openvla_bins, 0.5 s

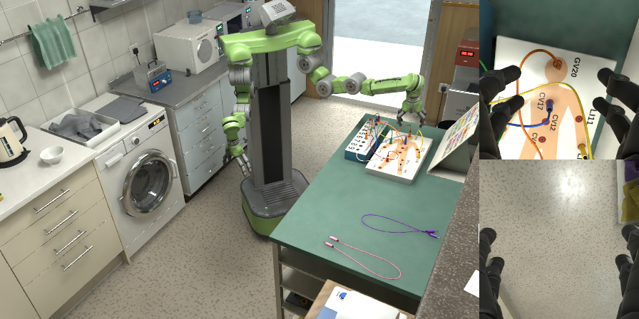R -14 37 2200, 12 80 60, 71 36 -61, 126, tips 18 -74 147, 18 74 147, -18 74 147, -18 -74 147. L 868 -188 2173, 23 68 70, 91 10 -40, 79, tips 18 48 146, 18 -48 147, -18 -48 147, -18 48 146. Base. Camera 2111, -9 -81 -57

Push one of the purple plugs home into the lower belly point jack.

128 128 128 128 128 128 255 128 128 128 128 128 128 128 128 128 128 128 128 96 129 103 112 95 78 161 128 128 128 128 128 128 128 128 128 128 128 128 128 128 128
